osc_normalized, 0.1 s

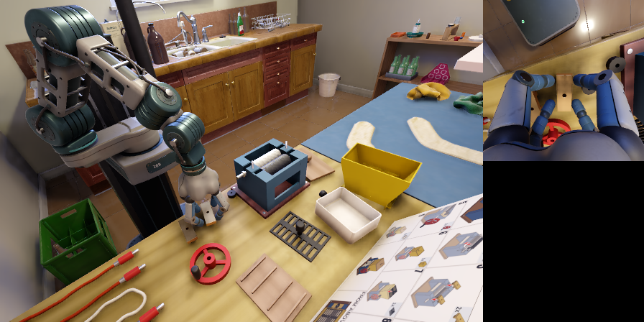R 412 -12 28, 0 0 -100, 95 31 0, 52, tips 0 -35 158, 37 0 158, 0 36 158, -37 0 158. Base. Camera 816 -230 524, -59 55 -60, 73 68 -10

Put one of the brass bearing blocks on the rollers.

[0.000, 0.000, 0.000, 0.000, 0.000, 0.000, 0.48, 0.000, 0.015, 0.000, -0.011, 0.000, 0.000, 0.000, -0.010, 0.000, 0.009, 0.000, 0.000, 0.000, 0.000, 0.000]
